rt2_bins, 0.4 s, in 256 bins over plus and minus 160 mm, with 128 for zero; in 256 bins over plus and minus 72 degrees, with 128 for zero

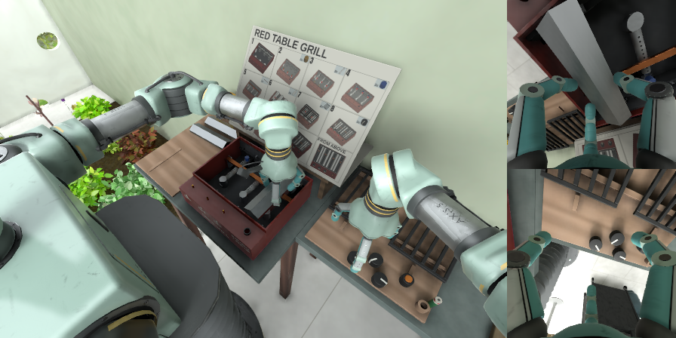R 479 -271 101, 0 0 -100, -18 -98 0, 127, tips 0 -72 146, 62 36 146, -62 36 147. L 465 -42 102, -1 -4 -100, 0 100 -4, 54, tips 0 44 146, 26 -17 140, -26 -17 140. Base. Camera 147 -286 676, 44 47 -77, 67 -74 -7

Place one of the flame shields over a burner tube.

0 128 128 128 128 128 128 26 128 128 128 128 128 128 128 128 128 128 127 123 127 129 129 184 128 128 128 128 128 128 128 128 128 128 128 128
